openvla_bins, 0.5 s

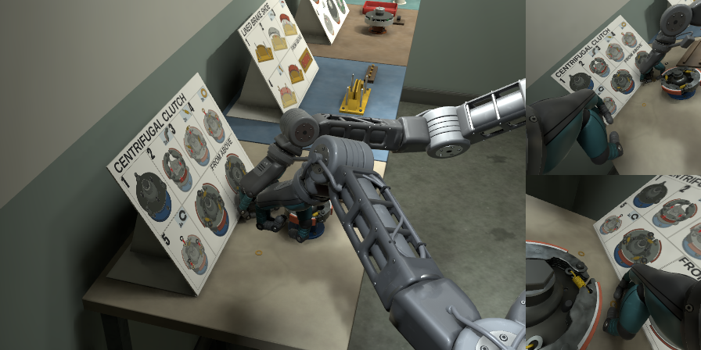R -7 94 1334, -1 84 54, -88 25 -41, 9, tips 18 29 106, 18 64 107, 6 43 74, -10 40 66. L 36 105 1016, -1 84 54, 80 33 -51, 7, tips 17 -31 107, 18 -63 108, 6 -43 74, -10 -40 66. Base. Camera 802, 1 -84 -55

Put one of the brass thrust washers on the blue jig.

128 128 128 128 128 128 2 128 129 128 128 124 128 128 128 128 128 128 128 128 128 128 128 128 128 20 128 128 128 128 128 128 128 128 128 128 128 128 128 128 128
